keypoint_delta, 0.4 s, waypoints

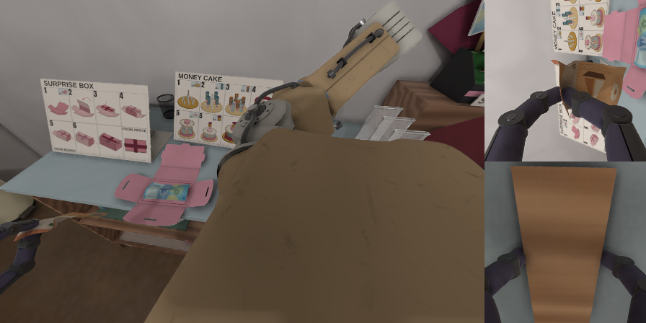R 304 489 550, -4 100 1, -8 0 -100, 70, tips 0 -46 146, 0 41 146. L -337 263 96, 15 9 98, -1 100 -9, 0, tips 0 3 146, 0 -8 147. Base. Head -80 46. Camera 1345, 0 73 69, 100 0 0

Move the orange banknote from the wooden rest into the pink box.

R500505500501501505500501495t500497500i500503500 L500500500t500473483i500539472 E500500
